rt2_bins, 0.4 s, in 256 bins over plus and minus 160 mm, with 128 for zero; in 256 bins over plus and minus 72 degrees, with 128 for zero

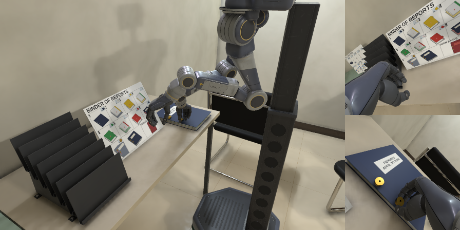R 413 -83 46, 0 0 -100, 14 -99 0, 17, tips 16 30 125, 21 64 126, 4 60 125, -13 56 122, -28 59 109. L 343 302 240, 0 0 -100, -97 -26 0, 20, tips 15 -29 124, 21 -64 126, 4 -64 125, -12 -65 122, -28 -67 109. Base. Camera -96 1077 739, 39 -80 -47, -90 -44 -1

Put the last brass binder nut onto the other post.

0 131 129 127 128 128 172 176 128 124 128 128 132 128 128 136 128 128 136 128 128 137 128 128 128 128 128 128 128 203 128 128 128 128 128 128 128 128 128 128 128 128 128 128 128 128 128 128
